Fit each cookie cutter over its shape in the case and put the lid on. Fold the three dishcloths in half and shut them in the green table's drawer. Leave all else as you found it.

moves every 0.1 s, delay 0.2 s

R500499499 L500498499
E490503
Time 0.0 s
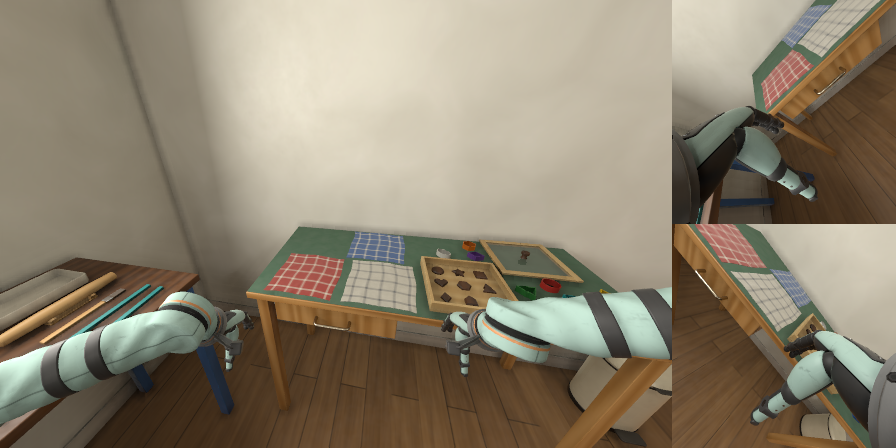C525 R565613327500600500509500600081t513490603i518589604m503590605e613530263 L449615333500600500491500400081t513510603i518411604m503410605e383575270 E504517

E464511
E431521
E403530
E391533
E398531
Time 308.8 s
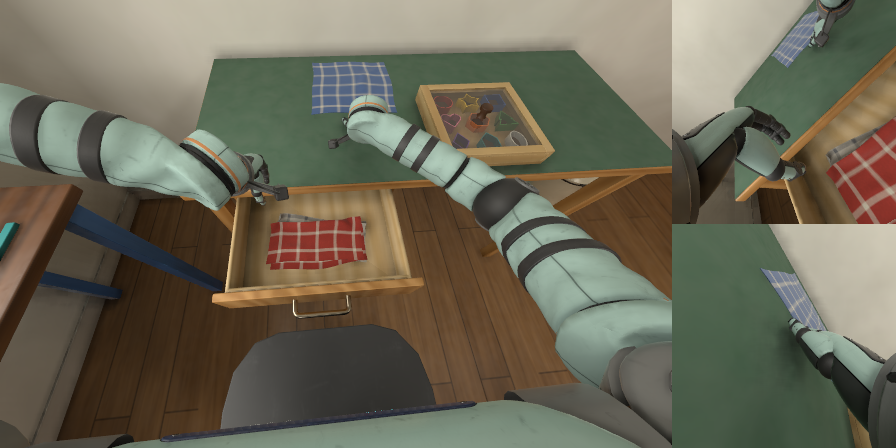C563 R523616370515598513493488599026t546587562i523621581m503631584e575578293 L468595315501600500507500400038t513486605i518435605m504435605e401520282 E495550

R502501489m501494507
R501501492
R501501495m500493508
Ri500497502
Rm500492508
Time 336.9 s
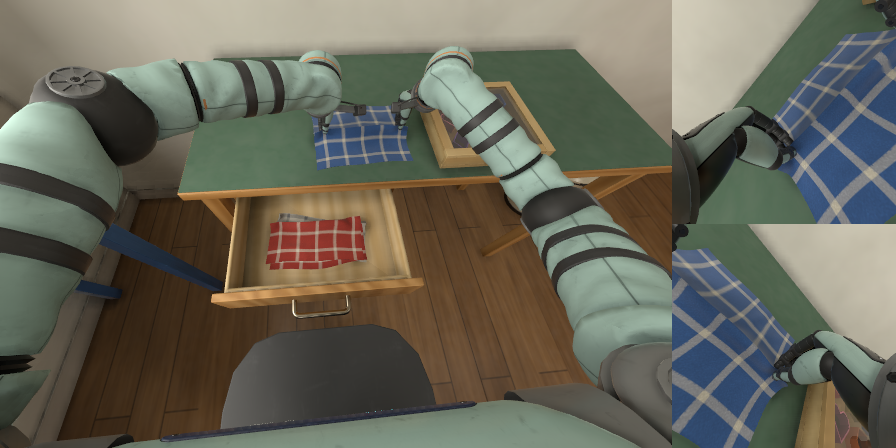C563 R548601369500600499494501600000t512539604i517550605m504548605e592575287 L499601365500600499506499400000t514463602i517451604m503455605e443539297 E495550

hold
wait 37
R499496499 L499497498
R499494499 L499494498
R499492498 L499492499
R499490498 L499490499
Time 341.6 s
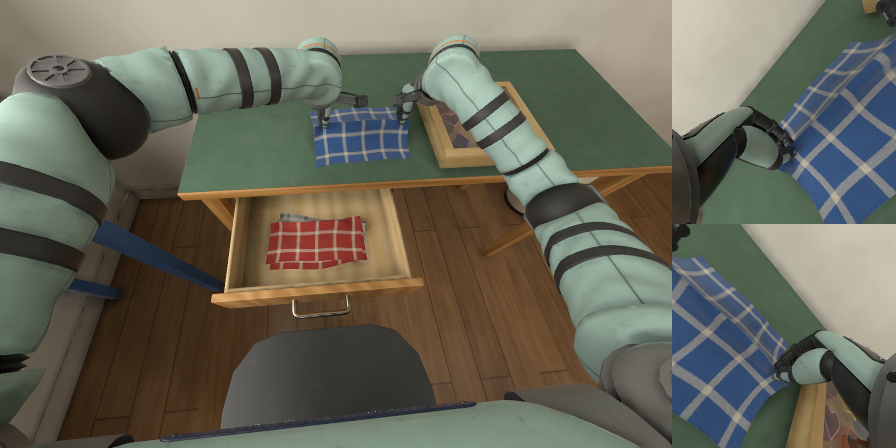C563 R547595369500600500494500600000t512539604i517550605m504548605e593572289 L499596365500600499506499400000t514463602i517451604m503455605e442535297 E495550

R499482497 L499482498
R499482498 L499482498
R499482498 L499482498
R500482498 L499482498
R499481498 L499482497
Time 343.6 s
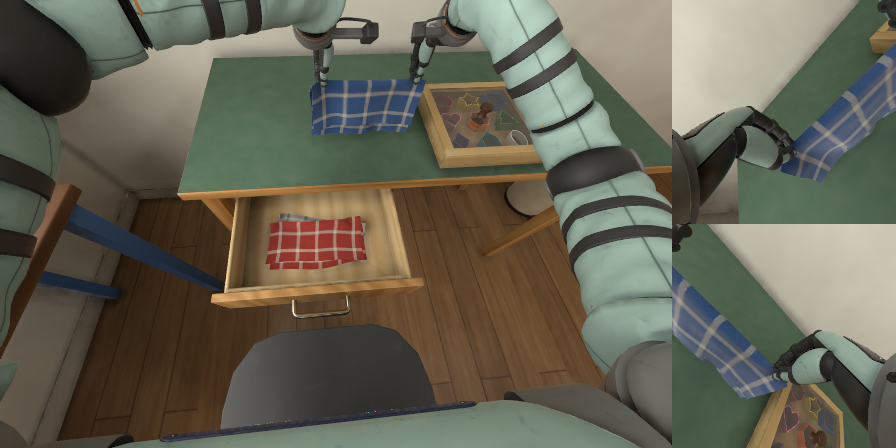C563 R547570367500600500494500600000t512539604i517550605m504548605e593560294 L499570364500600500506500400000t514463602i517451604m503455605e440522295 E495550

hold
hold
hold
hold
R498497496 L498498495
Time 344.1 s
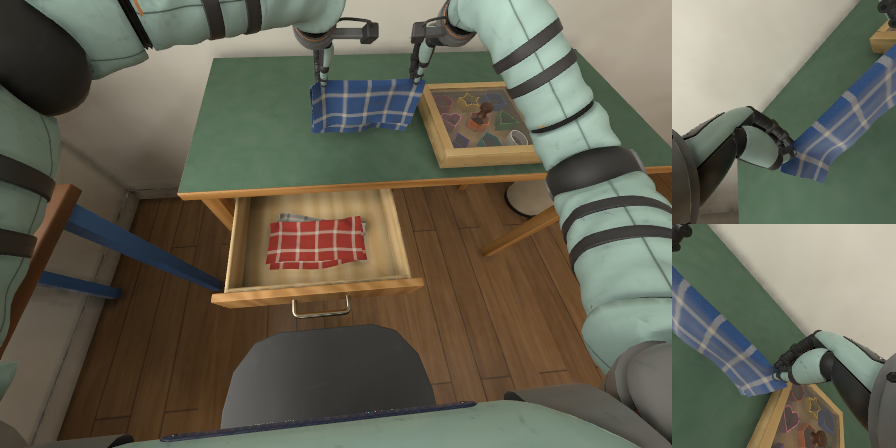C563 R547570367500600500494500600000t512539604i517550605m504548605e593560294 L499570364500600500506500400000t514463602i517451604m503455605e440522295 E495550

R497497492 L496498492
R495498488 L495498488
R494497485 L494498485
R493497483 L492497482
R492497480 L491497480
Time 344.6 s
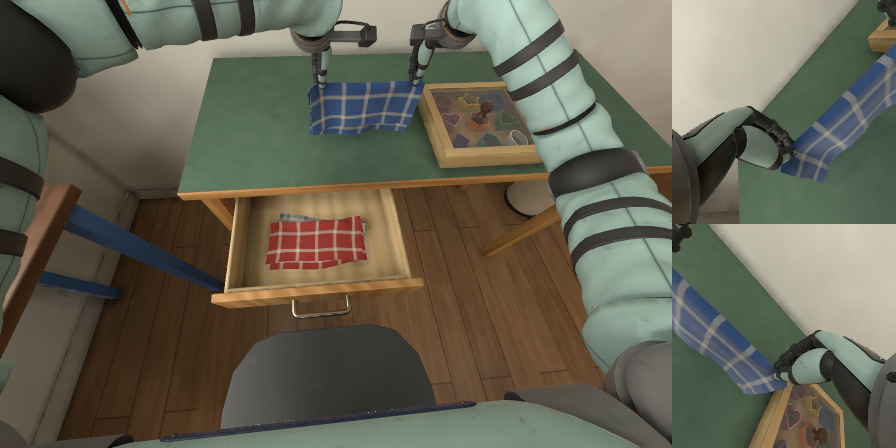C563 R546570364500600500494500600000t512539604i517550605m504548605e594560293 L497570361500600500506500400000t514463602i517451604m503455605e436520294 E495550

R489497478 L489498478
R487498477 L487498477
R487498476 L486498476
R487498476 L486498475
R486498476499500501500 L486498475
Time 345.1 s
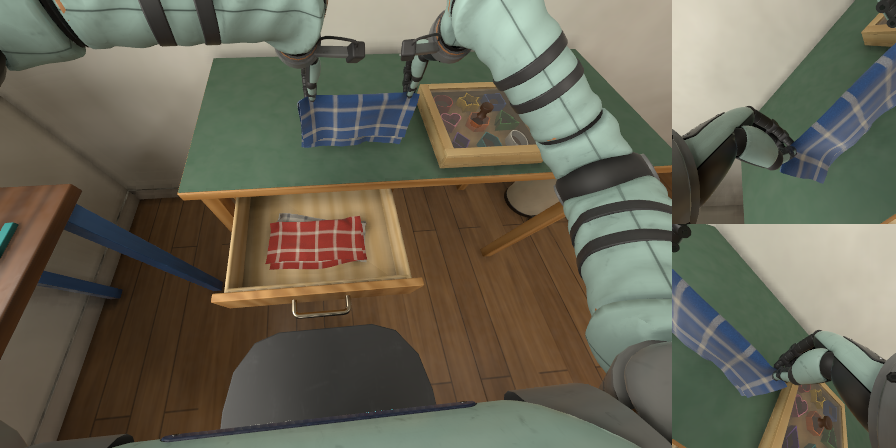C563 R540569351500600501494499600000t512539604i517550605m504548605e597560291 L491570348500600501506501400000t514463602i517451604m503455605e425516291 E495550

R485498475 L485499476
R486498475 L485499476
R486497476e496497503 L485498476
R486498476 L486498476
R486498476 L486499476
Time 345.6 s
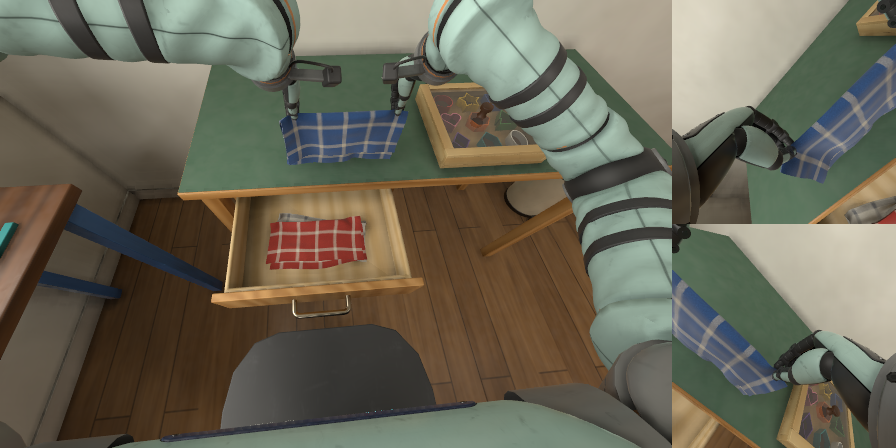C563 R532569339499600501494499600000t512539604i517550605m504548605e597557292 L483570336500600501506501400000t514463602i517451604m503455605e414513286 E495550

R486498476 L486499476
R486498475 L486499475499500500500
R488500475498500500500 L488500475498500500500
R490502475497500500500e496493503 L491502475497500500500
R491503475496500500500e495494503 L492504475496500500500
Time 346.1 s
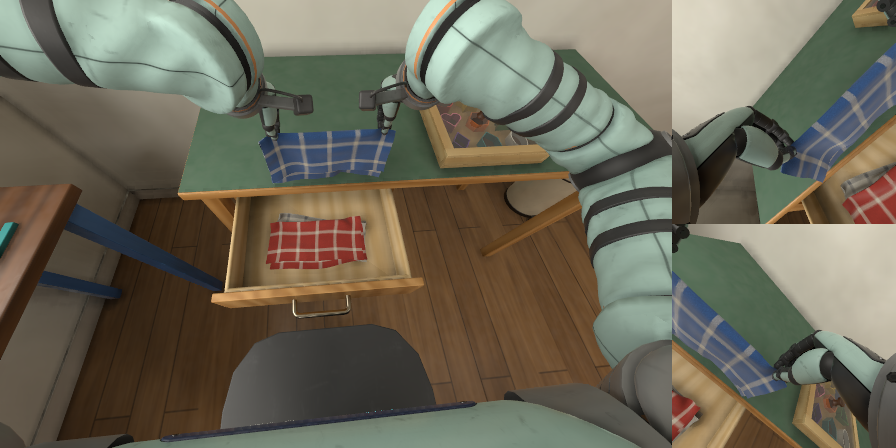C563 R525569327500600500494500600000t512539604i517550605m504548605e596551294 L476570324501600500506500400000t514463602i517451604m503455605e405510280 E495550

R492504474496500500500e494492504 L492504474496500500500
R492503474496500499500e494490505 L492504474496499500500
R492503475496500499500 L492504475496500500500
R493504476496500500500 L493504476496500500500
R494507477496500500500 L494506477495500500500
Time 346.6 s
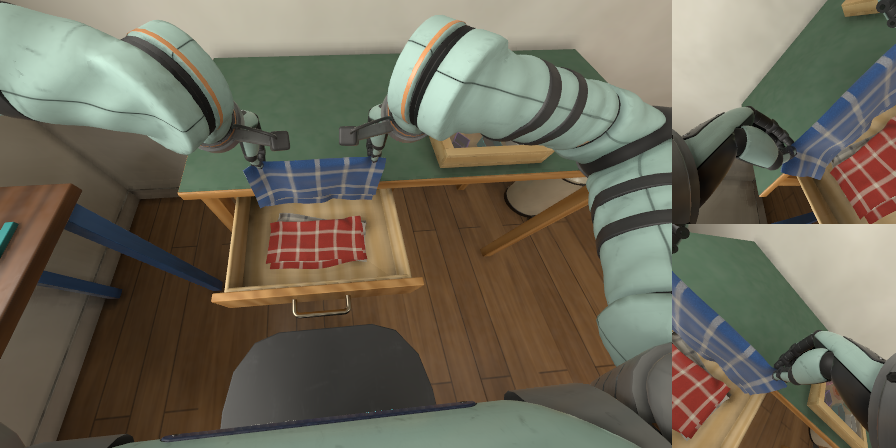C563 R520572313500600494494506600000t512539604i517550605m504548605e593545296 L471573310501600494506494400000t514463602i517451604m503455605e400509276 E495550

R497509479495500500500 L498510480495500500500
R500511483495499500500 L501512483495500500500
R502513484495499500500 L502513484495500500500
R502513484495500500500e500512499 L502514484495500500500
R501513484495500499500e499512499 L502513484495500499500
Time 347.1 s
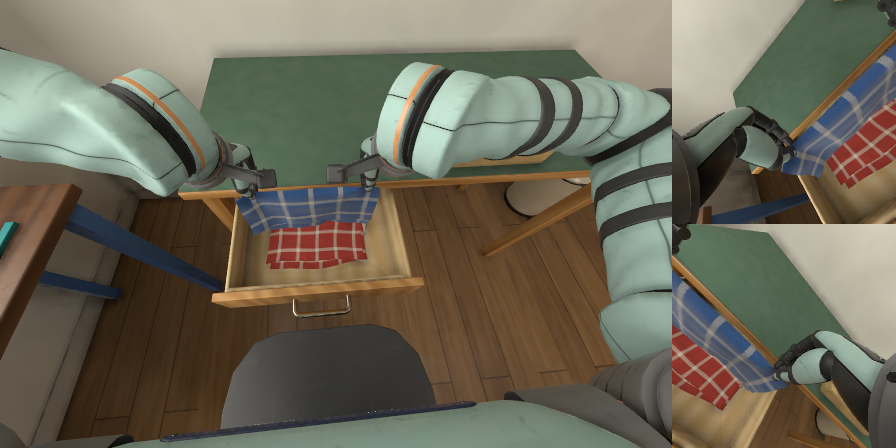C563 R518579301500599485493515599000t512539604i517550605m504548605e592544297 L469579298501599485506485401000t514463602i517451604m503455605e399510276 E495550

R501513484495500499500e499510499 L501513483495500499500
R501513484495500500500 L501513484495500500500
R501514485495500500500 L502513485495500500500
R501513488496500499500 L502513489
R501512492 L501513492498500500500
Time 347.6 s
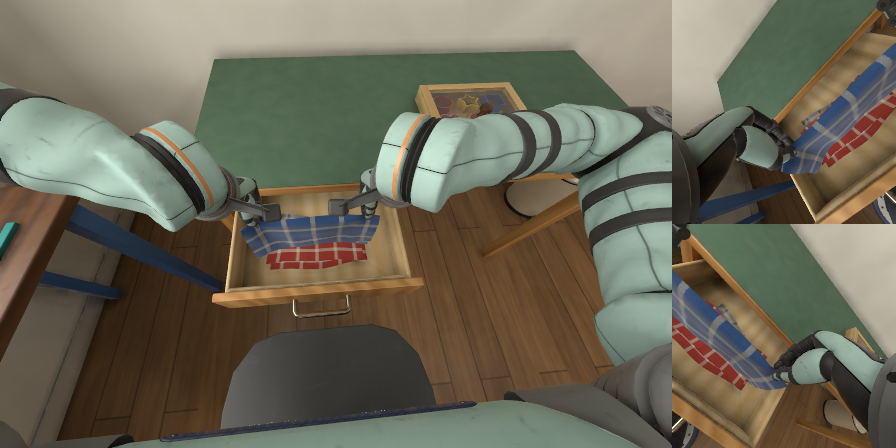C563 R518587294501597477494523597000t512539604i517550605m504548605e592550297 L470587290502597476506476403000t514463602i517451604m503455605e400514279 E495550

R500512493498500500500 L500512493498500500500e503502504
R500512493498500500500 L501513493498500499500e509488503
R501513494498500500500 L501513493498500499500e518480503
R501513494498500500500 L501511494498500500500e518484504
R501510494 L500509495498500500500e510493503
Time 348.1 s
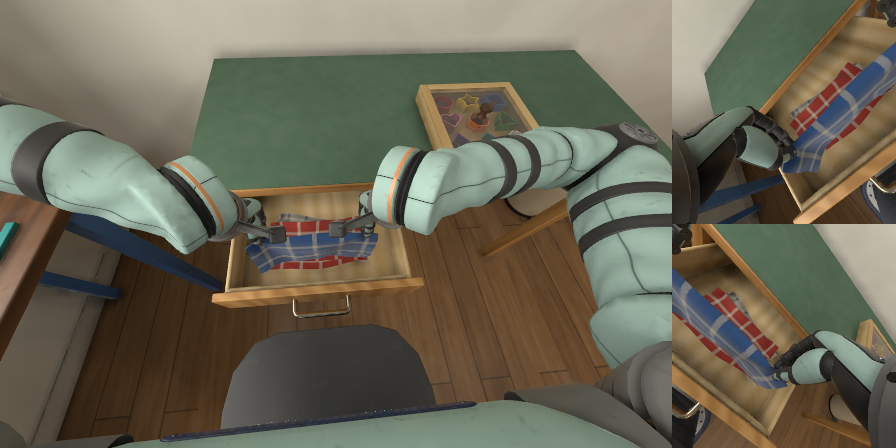C563 R519594289502596472494528596000t512539604i517550605m504548605e592556296 L470595286503596472506472404000t514463602i517451604m503455605e406511281 E495550

R500509494499500500500 L500509495e506501504
R500507496 L500507496499500500500e505504504
R500503498499500500500 L500503497e502505503
hold
hold
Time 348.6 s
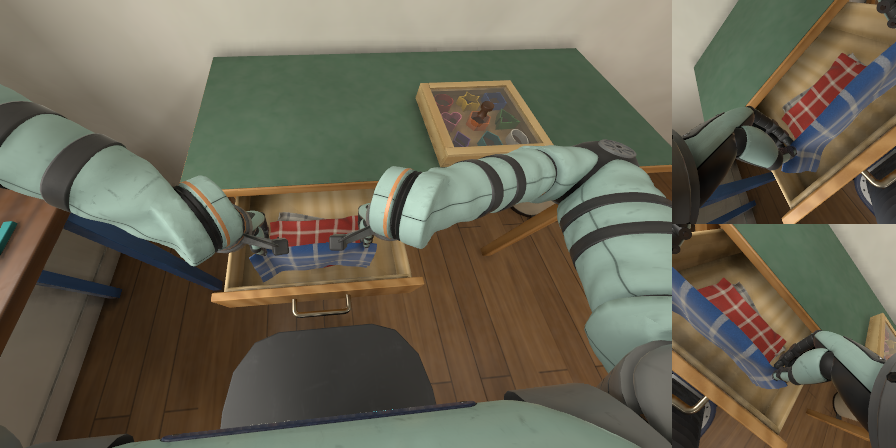C563 R519600287502595469494531595000t512539604i517550605m504548605e592560294 L470600283502595469506469405000t514463602i517451604m503455605e409509282 E495550

hold
hold
hold
hold
hold
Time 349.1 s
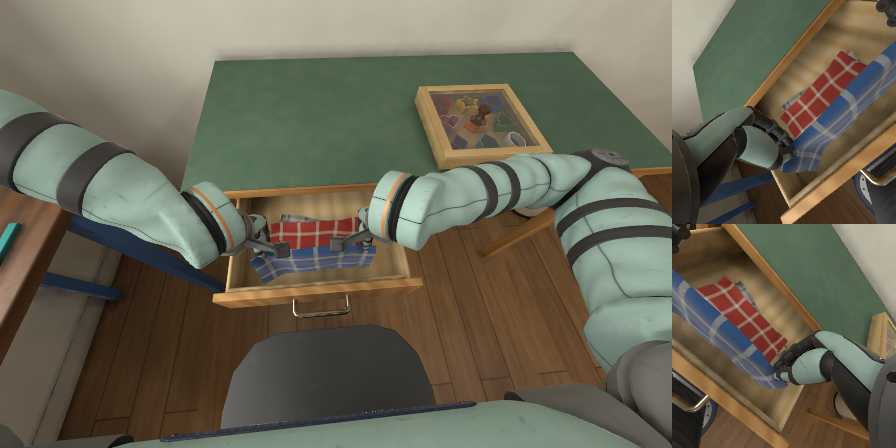C563 R519601287502595469494531595000t512539604i517550605m504548605e592562294 L470602284502595469506469405000t514463602i517451604m503455605e409511283 E495550

hold
hold
R500499499 L501499500
hold
R500499499
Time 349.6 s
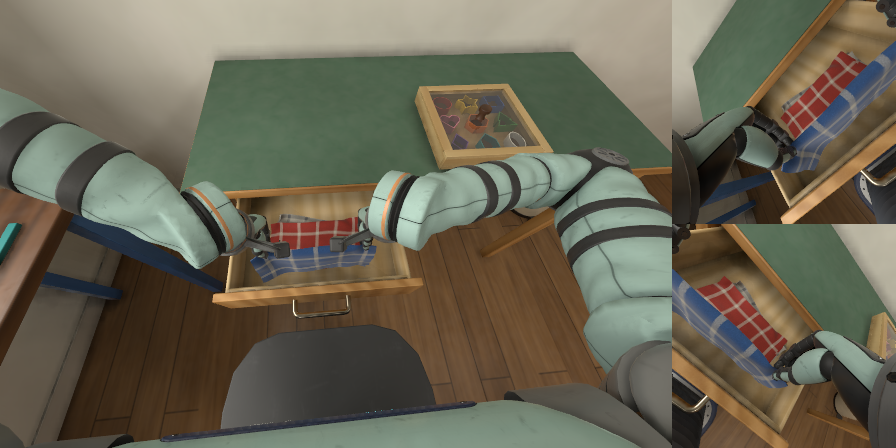C563 R519601287502595469494531595000t512539604i517550605m504548605e592562294 L470602284502595469506469405000t514463602i517451604m503455605e409511283 E495550

L500499499
hold
hold
hold
hold
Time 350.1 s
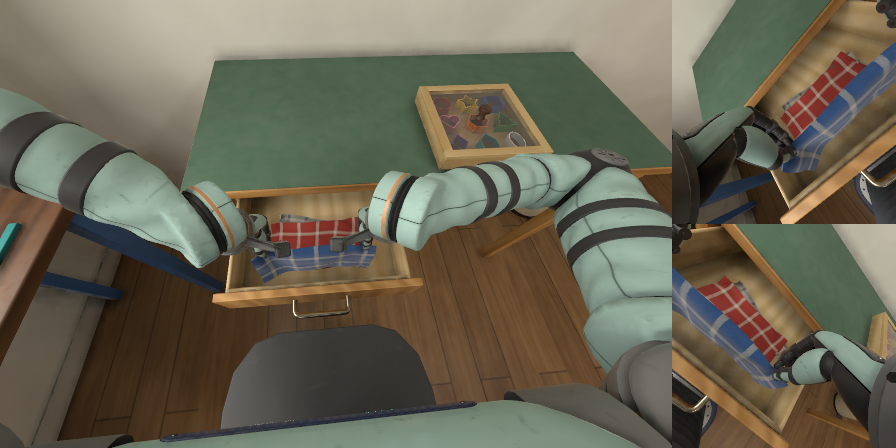C563 R519601287502595469494531595000t512539604i517550605m504548605e592562294 L471602284502595469506469405000t514463602i517451604m503455605e409511283 E495550

hold
hold
hold
hold
hold
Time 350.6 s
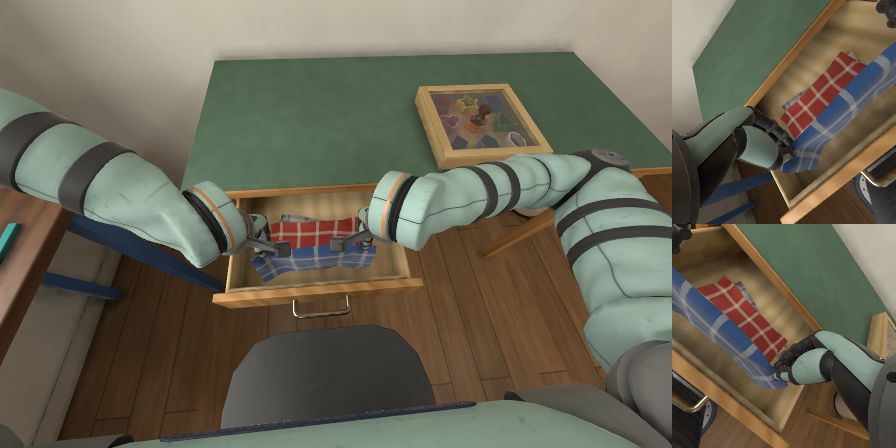C563 R519601287502595469494531595000t512539604i517550605m504548605e592562294 L471602284502595469506469405000t514463602i517451604m503455605e409511283 E495550

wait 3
R500500499 L500500499
R500502500 L500502500
R500503501501500500500 L500503501
R500503501 L500503501
R500504500 L500503501501500500500
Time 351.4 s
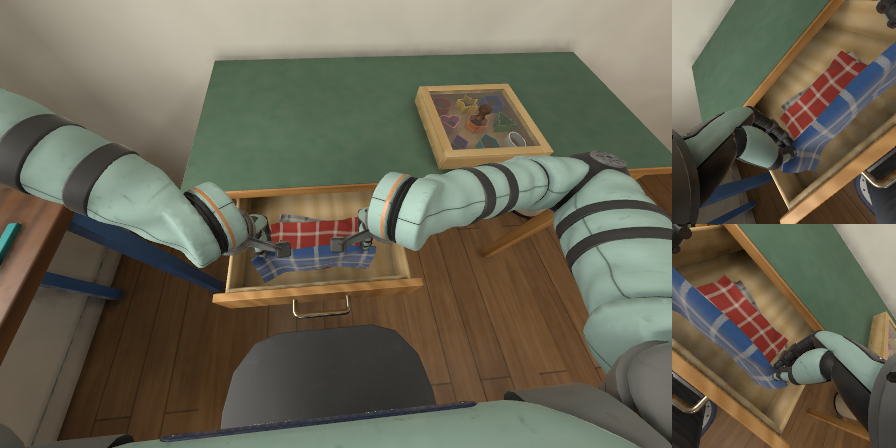C563 R519603288502595470494531595000t512539604i517550605m504548605e592563294 L471603285502595469506469405000t514463602i517451604m503455605e409512284 E495550

R500504500e500511498 L500504501
R500503501501500500500 L500504501501500501500
R500503502 L500503501
R500503502501500500500 L500502501
R499503501501500500500 L500503501501500500500
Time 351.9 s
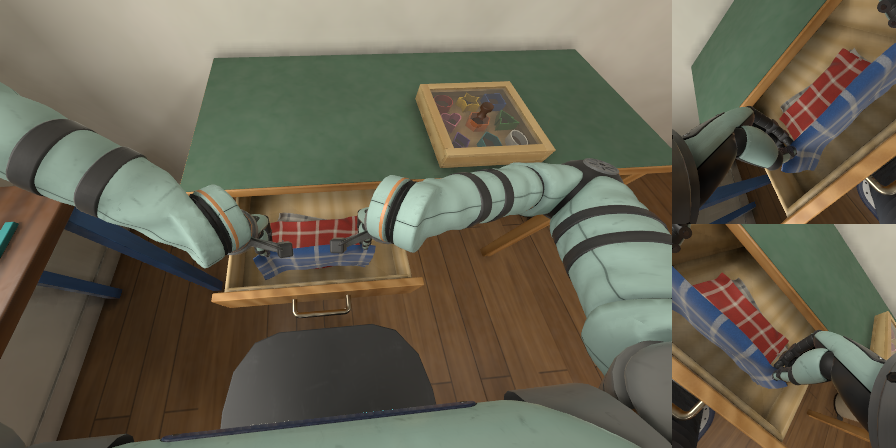C563 R519605289502596470494530595000t512539604i517550605m504548605e592566292 L471605285502596470506470405000t514463602i517451604m503455605e410514285 E495550

R499502502 L500503502
R500503502501500500500 L499503503501500500500
R500503503502500500500 L499503503502500500500
R500502503 L500502503
R499502503501500500500 L500502503501500500500
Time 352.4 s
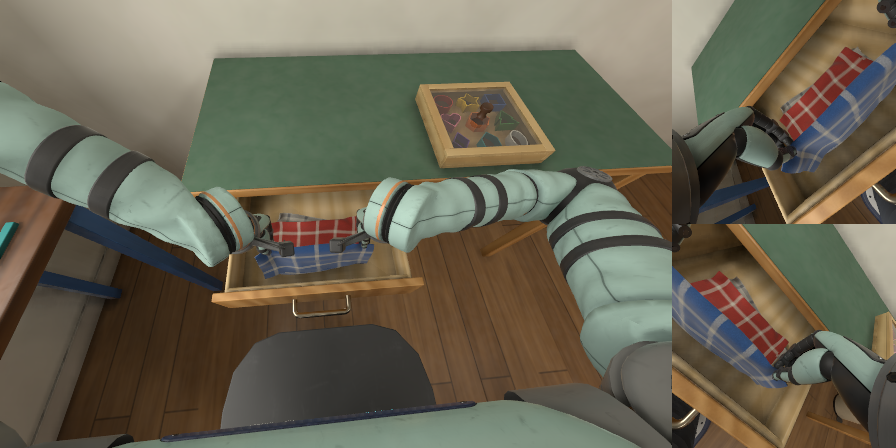C563 R519607291502596472494528596000t512539604i517550605m504548605e593569291 L470607287502596473506473404000t514463602i517451604m503455605e410516286 E495550

R499502503 L500502503501500500500
R500502502502500500500 L500502503501500500500
R500502503 L500502503502500500500
R500502503 L500502503
R499502503501500501500 L500503503501500500500
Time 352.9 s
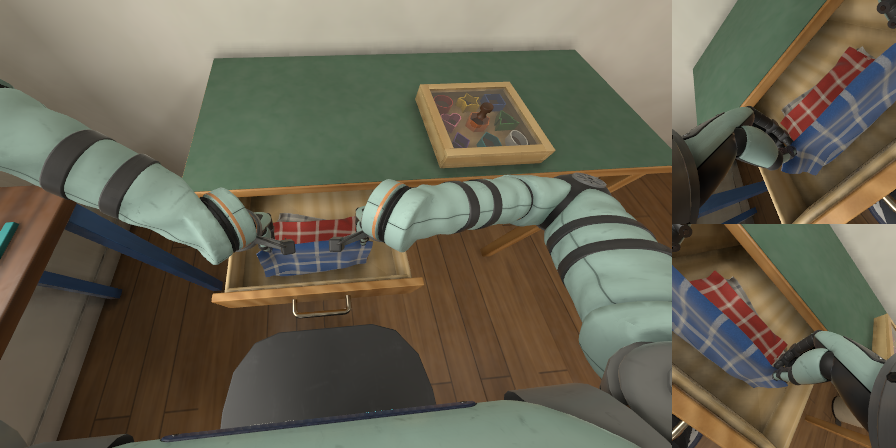C563 R519609293502597474494526596000t512539604i517550605m504548605e593571290 L470609290502597474506474404000t514463602i517451604m503455605e410518286 E495550

R499502503502500501500 L500503503501500500500
R500502502 L499502503
R500502502501500500500 L499502503502500500500
R500502503502500500500 L500502503
R500502503e499508495 L500502503
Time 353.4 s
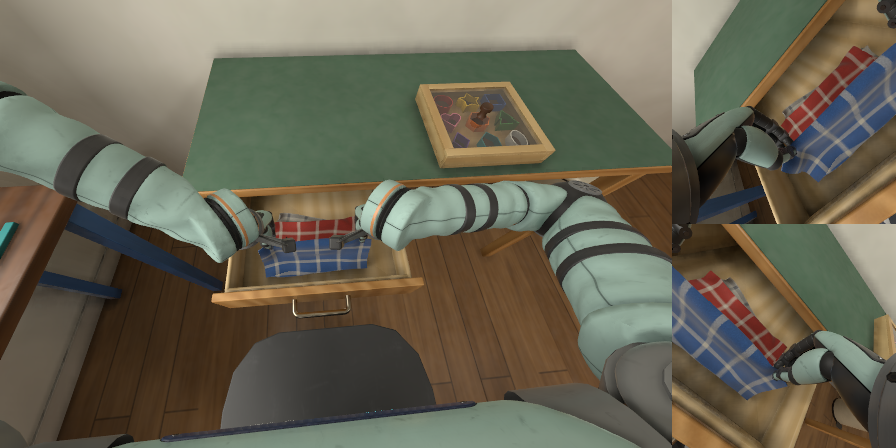C563 R519611295501597476494524597000t512539604i517550605m504548605e593574288 L470611292501597476506476403000t514463602i517451604m503455605e410520287 E495550

R499502503501500500500 L500502503501500500500
R499502503502500500500 L500502502502500500500
R500502502 L499503502502500500500
R500502503501500500500 L499503503
R499502503502500500500 L500502503502500500500
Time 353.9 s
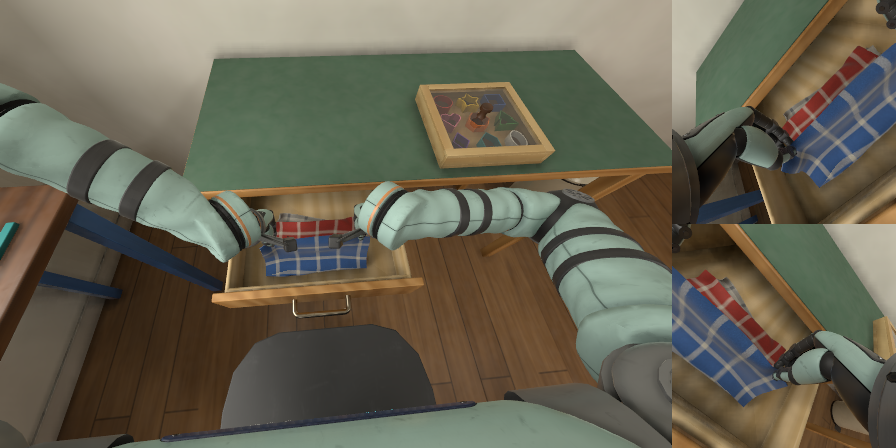C563 R518613297501598479494521598000t512539604i517550605m504548605e593577287 L470613294502598479506479402000t514463602i517451604m503455605e411522288 E495550

R499502503 L500502503
R500502503502500500500 L500502503502500501500
R500502503 L500502503
R500503502501500501500 L500502503501500500500
R500502502502500501500 L499502503502500500500
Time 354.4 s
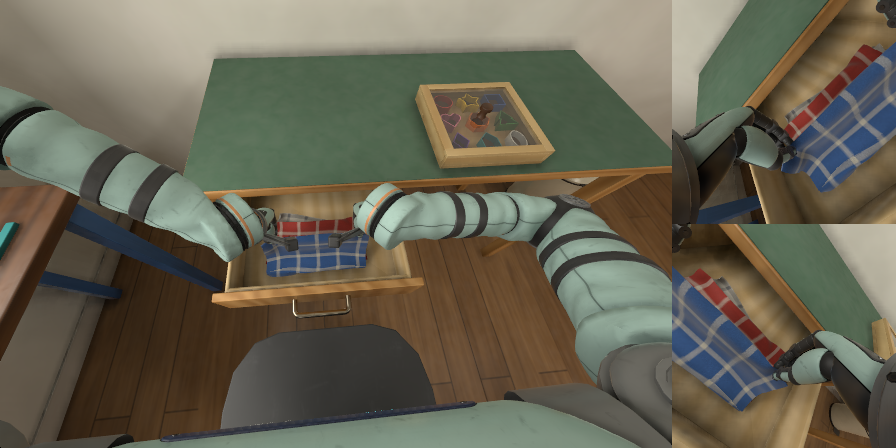C563 R518615300502598481494519598000t512539604i517550605m504548605e593579285 L470615297501598481506481402000t514463602i517451604m503455605e411524288 E495550

R499502503502500500500 L499502503
R499502503 L500502502502500500500
R500502503502500500500 L500503502
R500502503 L500503503501500500500t500489496
R499502502501500500500 L500502503502500500500
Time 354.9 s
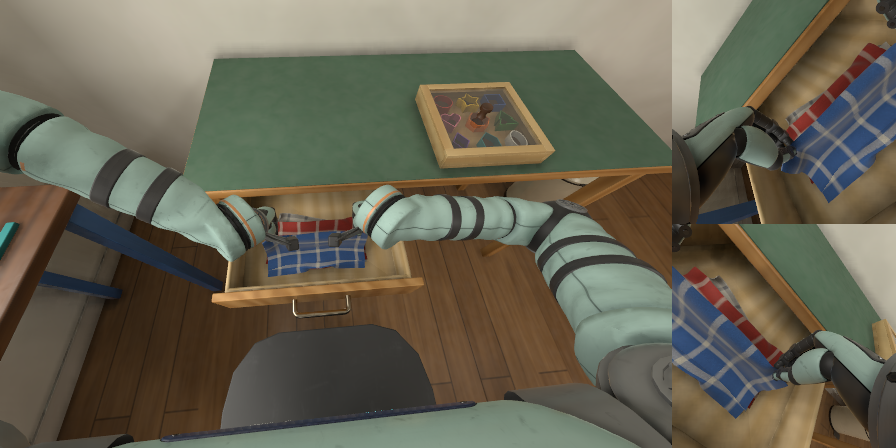C563 R518617302501599484494516599000t512539604i517550605m504548605e593581284 L470617299501599484506484401000t514463602i517451604m503455605e411526289 E495550

R499502502502500500500 L499502503
R500502503 L499502503501500500500
R500502503502500500500 L500502503502500500500
R500502503 L500502503502500500500
R499502503501500501500 L500502503502500500500
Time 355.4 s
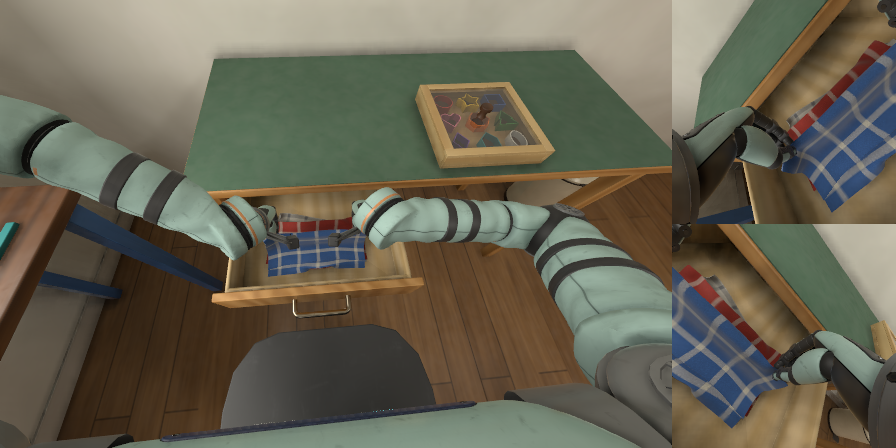C563 R518620304501599487494513599000t512539604i517550605m504548605e593582283 L470620301501599487506487401000t514463603i517450605m503455605e411528289 E495550

R499502503502500501500 L500502503
R500502503502500500500 L500502502501500500500
R500502503502500500500 L500502502502500500500
R500502502 L500503503
R500502502502500500500 L499503503502500500500e504501502
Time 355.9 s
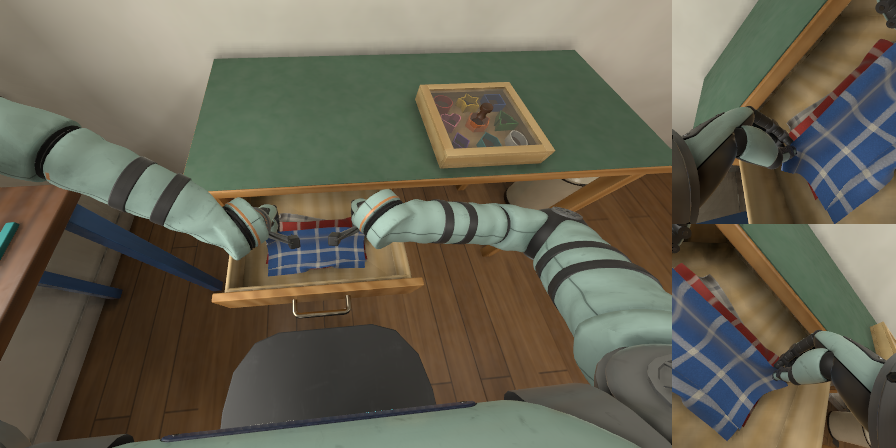C563 R518621306501600490494510599000t512539604i517550605m504548605e593583282 L470621303501599490506490401000t514463603i517450605m503455605e411530289 E495550

R500503503 L499502503502500500500e504500502
R500502503502500500500 L500502503502500500500e501504501
R499502503 L500502503e500506500
R499502503502500500500 L500502503502500501500
R500502502 L500502502
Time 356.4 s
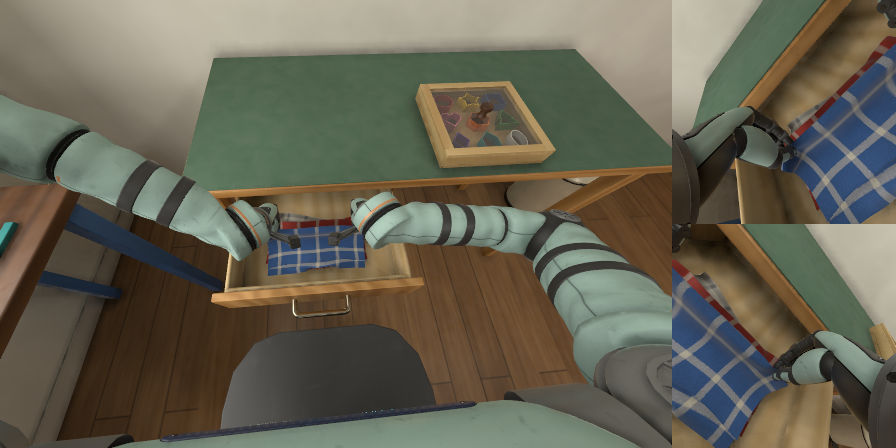C563 R518623308501600493494507600000t512539604i517550605m504548605e593584281 L469623306501600493506493400000t514463603i517450605m503455605e412532290 E495550

R500502502502500501500 L499503502502500500500
R500502503 L499503503
R500503503502500500500 L500502503502500500500
R500503503 L500502503502500500500
R499502502502500500500 L500502503502500500500
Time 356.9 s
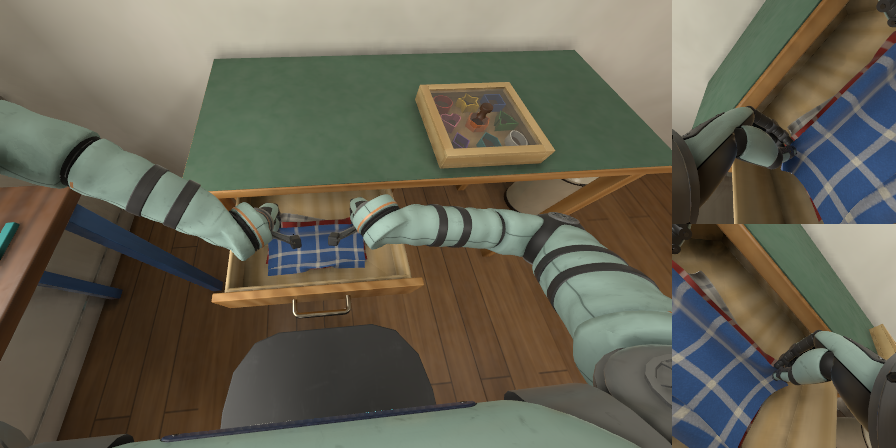C563 R518626311500600496494504600000t512539604i517550605m504548605e594585281 L469626308500600496506496400000t514463603i517450605m503455605e413534290 E495550

R499502502 L500502502
R500502503501500500500 L499502502502500500500
R500502503502500500500 L499503503
R500502503 L500503503502500500500t500489495
R500502503502500501500 L500502502
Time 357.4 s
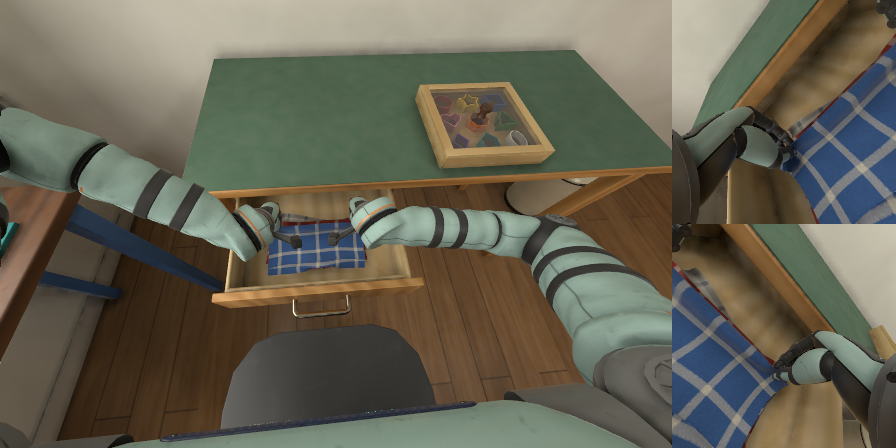C563 R517628313500600499494501600000t512539604i517550605m504548605e593586280 L469628310500600499506499400000t514463603i517450605m503455605e413537291 E495550

R499502503 L500502503502500500500
R499502503502500500500 L500502503
R500502503 L500502503502500500500
R500502503501500500500 L500502503
R500502503502500500500 L499502503
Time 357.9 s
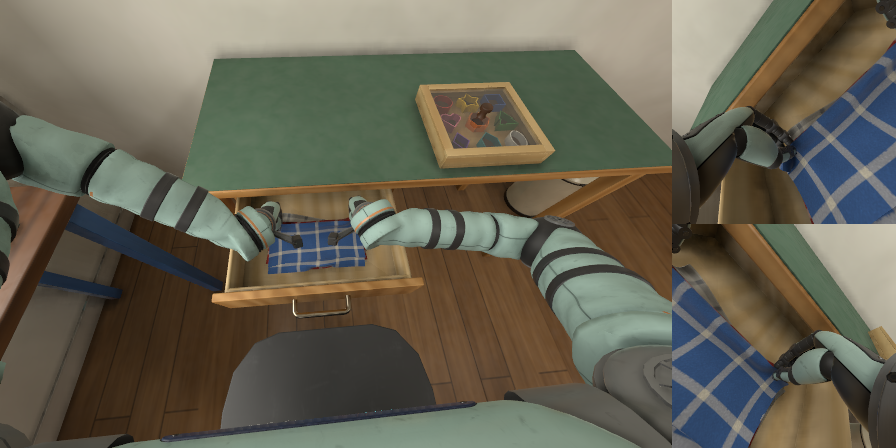C563 R517630315500600502494498600000t512539604i517550605m504548605e593586280 L469630312500600502506502400000t514463602i517450605m503455605e413539291 E495550

R499502503 L499502503501500500500
R499502503501500500500 L500502503502500500500
R500502503501500500500 L500502503
R500502503502500500500 L499502503501500501500
R500501502 L499502502
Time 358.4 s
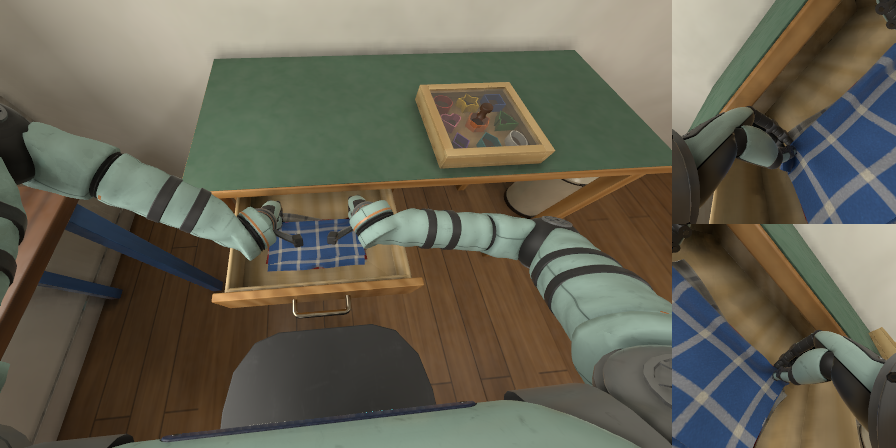C563 R517632318500600504494496600000t512539604i517550605m504548605e593587280 L469632315500600504506504400000t514463602i517450605m503455605e413541291 E495550

L500500501501500500500
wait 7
Rt502515494i500489496m500496498 Lt500492496i500508497m500504498
Rt501500499i500498499m500503500 Lt499503500i500500499m500496500
Rt501485500i500508500m500511500 Lt498515502i501491501m500488501
Rt501481500i500511500m500513500 Lt498519502i501488501m500485500
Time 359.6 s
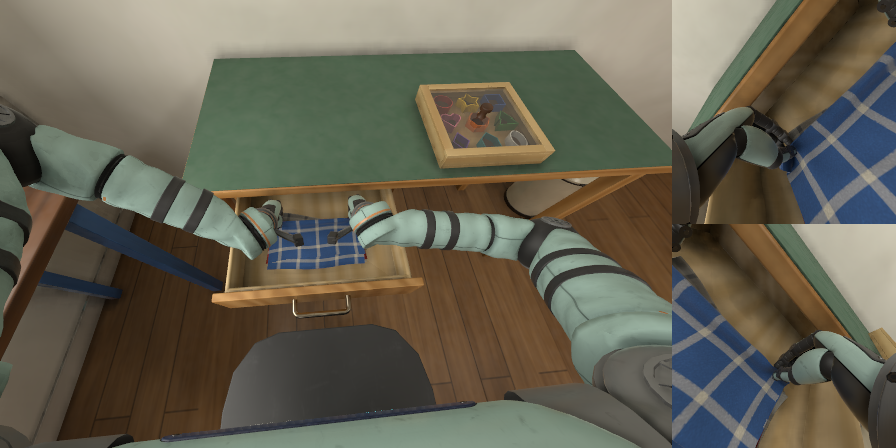C563 R517633318500600505494495600000t512539604i518550605m504549605e593587280 L469633315499600505506505400000t515464602i517451604m503454605e414542291 E495550

Rt500479500i500511500 Lt499517501m500488500
Rt500488500 Lt500509500i500495500
Ri500502500
hold
hold
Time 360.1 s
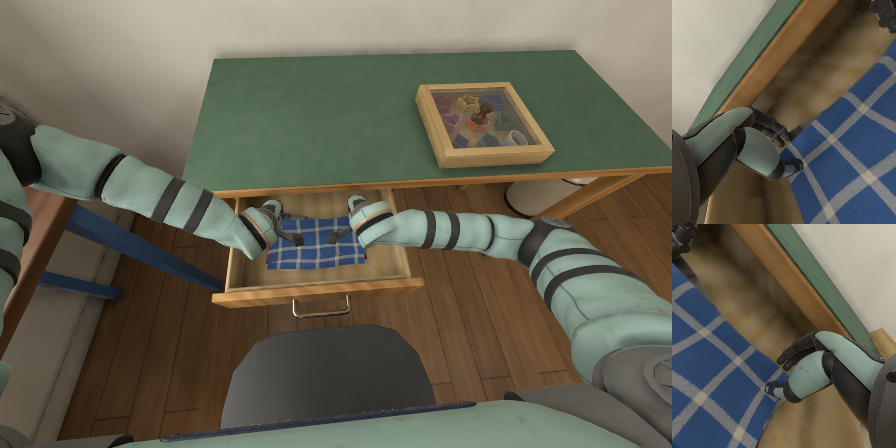C563 R517633318500600505494495600031t513518605i517562605m503562605e593587280 L469633315499600505506505400031t513482604i518439605m503439605e414542291 E495550

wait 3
R500497499 L500497499
R500495500 L500495499
R500493500 L500493499
R499492499 L500492499e502493501
R499490499 L500490500
